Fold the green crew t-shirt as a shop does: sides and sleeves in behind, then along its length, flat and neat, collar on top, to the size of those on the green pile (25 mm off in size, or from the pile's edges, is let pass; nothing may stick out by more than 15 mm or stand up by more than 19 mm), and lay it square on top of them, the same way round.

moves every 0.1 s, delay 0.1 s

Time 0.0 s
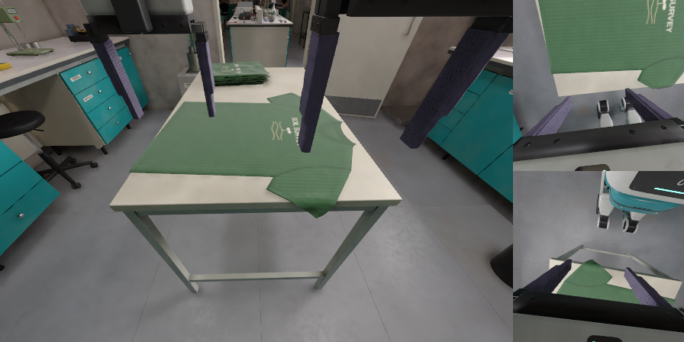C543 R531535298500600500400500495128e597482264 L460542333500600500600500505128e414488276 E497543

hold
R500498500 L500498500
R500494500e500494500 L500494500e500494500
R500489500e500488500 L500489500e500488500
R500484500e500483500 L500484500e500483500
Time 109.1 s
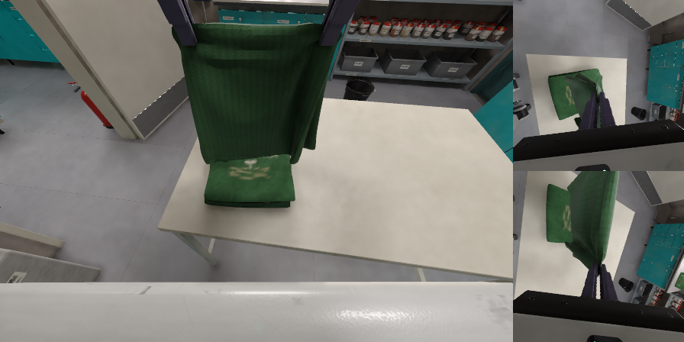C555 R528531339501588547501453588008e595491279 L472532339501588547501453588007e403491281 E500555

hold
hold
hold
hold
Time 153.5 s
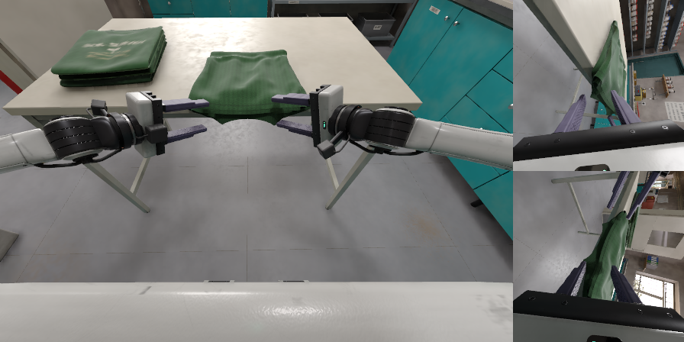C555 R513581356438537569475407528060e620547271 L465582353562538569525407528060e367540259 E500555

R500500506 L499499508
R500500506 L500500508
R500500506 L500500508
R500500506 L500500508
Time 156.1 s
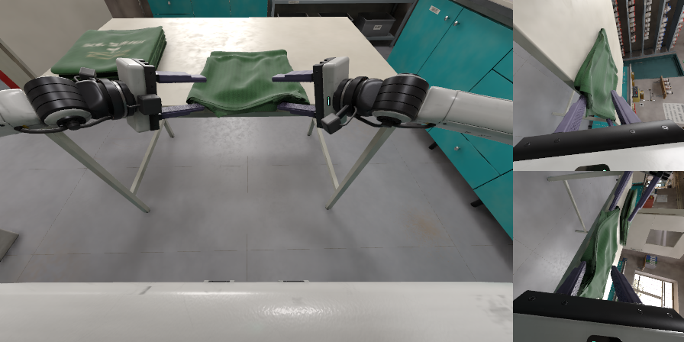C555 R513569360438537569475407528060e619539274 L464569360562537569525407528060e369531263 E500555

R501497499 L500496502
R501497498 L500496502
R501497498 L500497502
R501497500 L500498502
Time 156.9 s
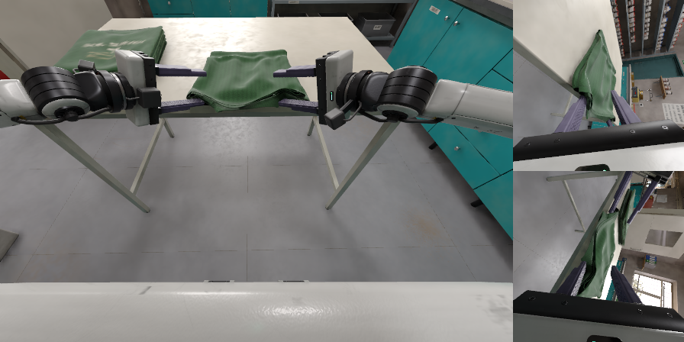C555 R514566360438537569475407528060e619538273 L465567362562537569525407528060e370529264 E500555

R501495503 L501499503
R501497504
R501499504 L500500502
R501500504 L500500503
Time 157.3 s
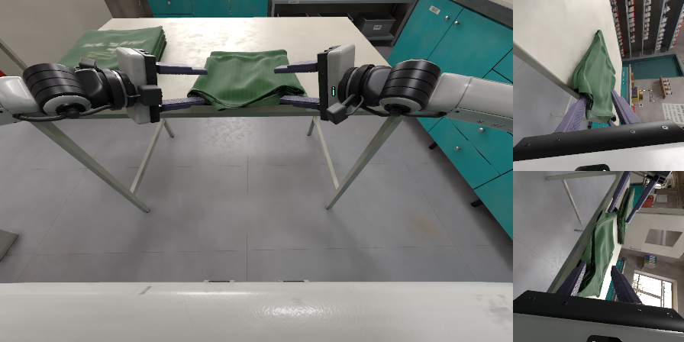C555 R515565362438538569475407528060e619536274 L465567363562537569525407528060e370529265 E500555

R501500505 L501500503
R501500505 L501500503
R500500505 L500500503
R500500505 L500500503
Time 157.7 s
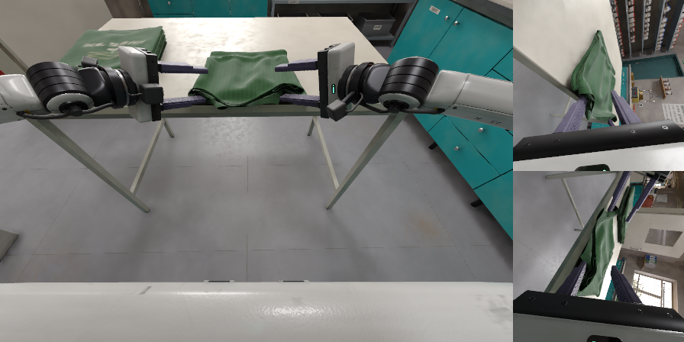C555 R515565364438537569475407528060e618536275 L466567364562537569525407528060e371529266 E500555

R501500504e499493502 L500500503
Re499494501
R500499501
hold
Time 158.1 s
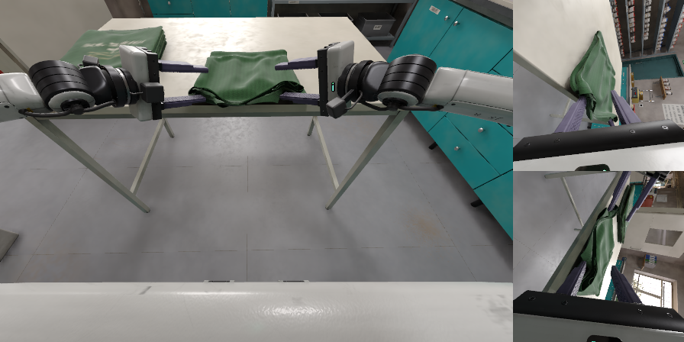C555 R515565365438537569475407528060e618534275 L466567365562537569525407528060e371528266 E500555

hold
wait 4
R501501497 L500501500500499500490
R502501495 L499502499500499500480
R502500494 L498502498500500500500
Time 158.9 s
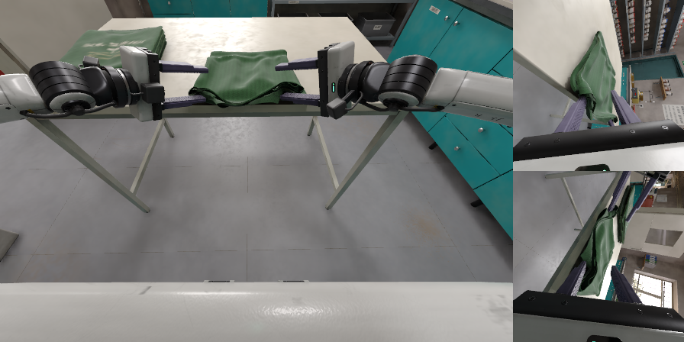C555 R516565364438537569475407528060e619535274 L465567365561538570525407528050e371529266 E500555

R502500494500499500500 L498502499500500500480
R502500494 L499502499
R502500494 L499503499500500500490
R502500494 L498503499
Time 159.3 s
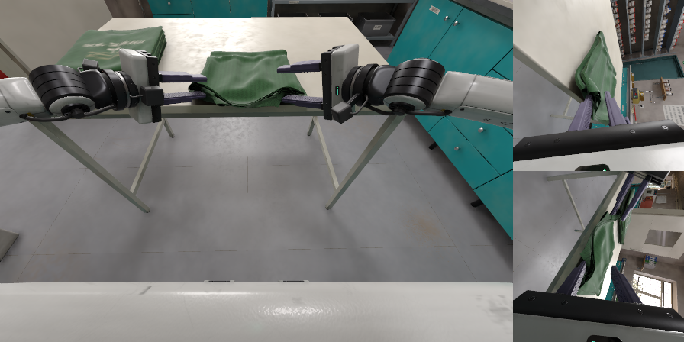C555 R517565361437537568475407528060e620535272 L465568364561538570525407528020e371530266 E500555

R502500494 L498504499500500500490
R502500493 L499504499
R502500494 L499503499500500500495
R502500494 L499503499500500500495
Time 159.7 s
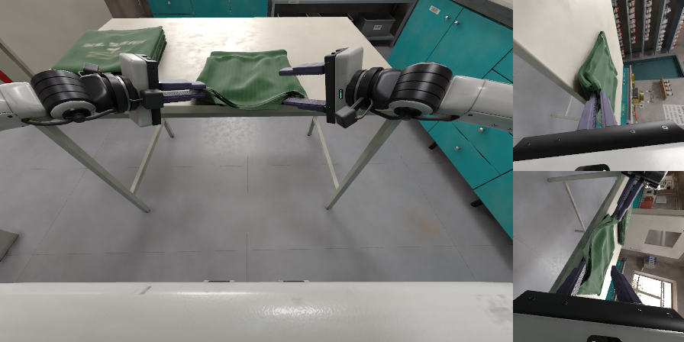C555 R517565359437537568475407528060e621535271 L464569364561538569525407528004e370531265 E500555

R502500494 L499503499
R502500496
R501500497
L500501500500500500490
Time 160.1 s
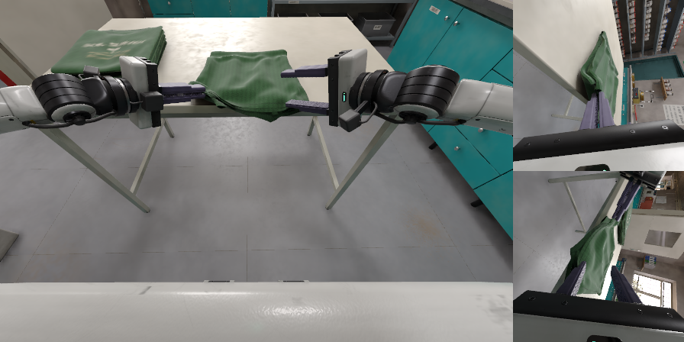C555 R518565357437537568475407528060e623535269 L464570364561538569525407528004e370531265 E500555

R500500498
R501500498 L500500500
R501500498
R500500498
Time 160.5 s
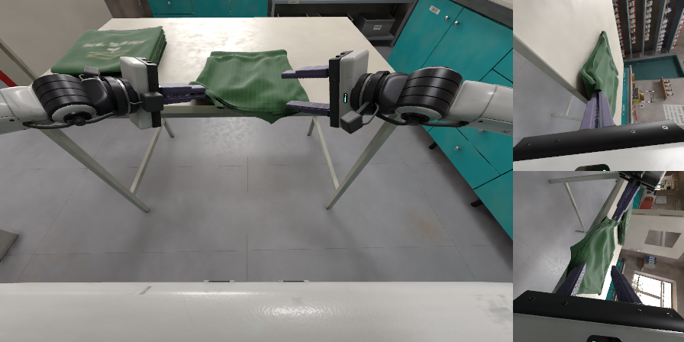C555 R518565356437537568475407528060e623535268 L464571364561538569525407528004e370531265 E500555

R500500498 L500499500
L500496498
L500494496
L500493495
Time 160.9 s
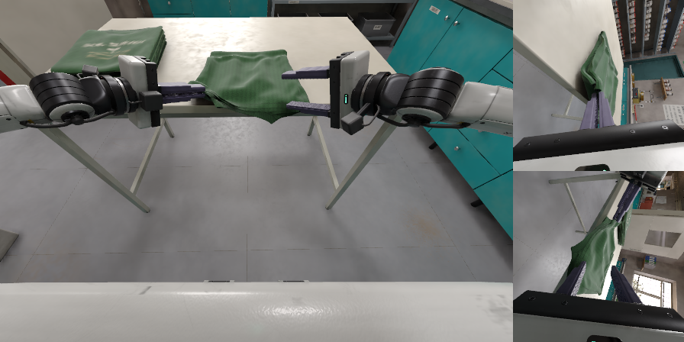C555 R518565355437537568475407528060e623535268 L464569363561538569525407528004e370531264 E500555

L500492495e499493497
L500491495
L500492495
R500501500 L500493495
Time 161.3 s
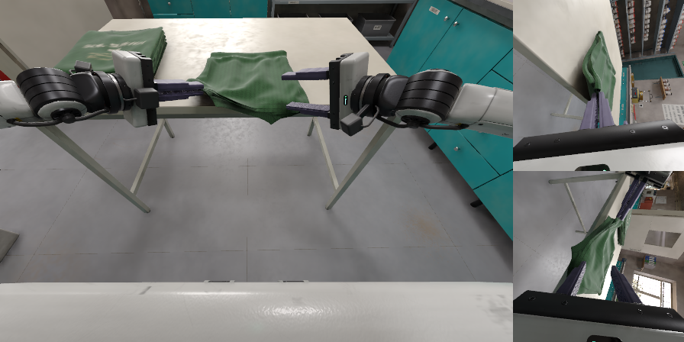C555 R518566355437537568475407528060e623536268 L464566360561538570525407528004e369529262 E500555

L501493495
L501495497
hold
hold
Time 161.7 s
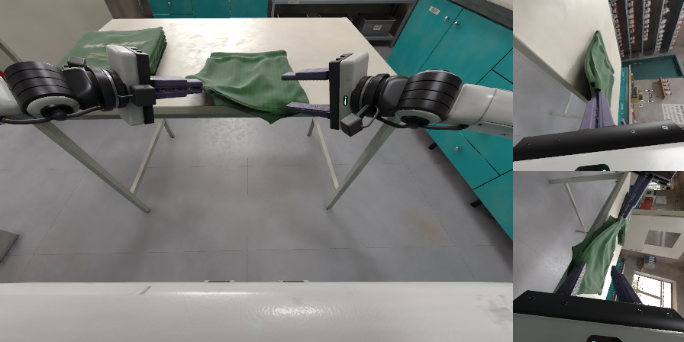C555 R518566355437537568475407528060e623536268 L464564359561538569525407528004e368528261 E500555

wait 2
R498500498499501502500
R494500495499501504494
R489500492499501506500
R485500491499502509489
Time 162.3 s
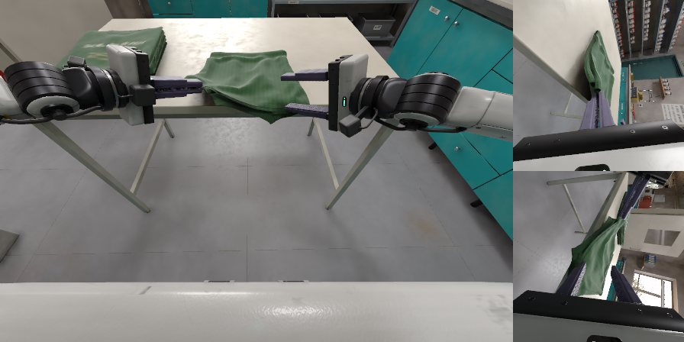C555 R517566354437536569479407529060e623539268 L464564359561538569525407528004e368528261 E500555

R482501490499502511500
R480501491498502512486
R479501494498502513500e490536503
R480502496499502513497e486544501
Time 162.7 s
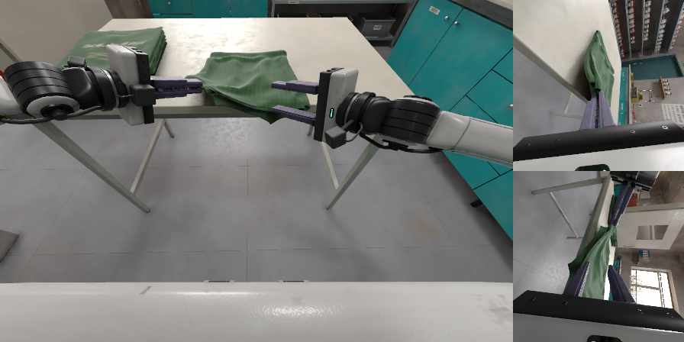C555 R508566350433526570496405532045e620552269 L464564359561538569525407528004e368528261 E500555

R480502498499502513500e482548498
R479501500498502512500e474557494
R480503502498503512500e466563488
R481504502499503513495e460562483
